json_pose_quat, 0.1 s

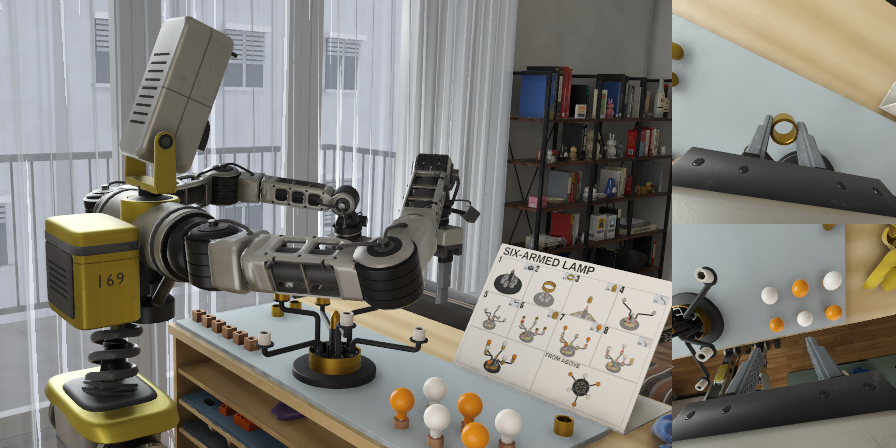R 390 -350 267, 0 0 -100, 3 -100 0, 60. L 586 87 150, 17 3 -98, 21 -98 0, 32. Base. Camera -500 -1215 613, 61 77 -18, 79 -62 3
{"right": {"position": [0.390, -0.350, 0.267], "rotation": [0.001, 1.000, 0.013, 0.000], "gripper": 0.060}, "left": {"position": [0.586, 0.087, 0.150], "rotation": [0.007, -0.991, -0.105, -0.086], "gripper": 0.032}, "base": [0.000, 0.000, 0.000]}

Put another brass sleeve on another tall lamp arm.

{"left": {"position": [0.576, 0.044, 0.177], "rotation": [0.006, -0.993, -0.084, -0.086], "gripper": 0.000}}
